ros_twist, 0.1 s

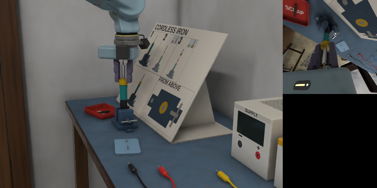R 520 462 138, 0 0 -100, 82 -58 0, 22. Camera 258 -509 359, 29 92 -26, 95 -30 0

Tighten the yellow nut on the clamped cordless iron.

twist: {linear: {x: -0.007, y: -0.012, z: 0.010}, angular: {x: -0.01, y: -0.02, z: -1.25}}
gripper: {position: 0.000}
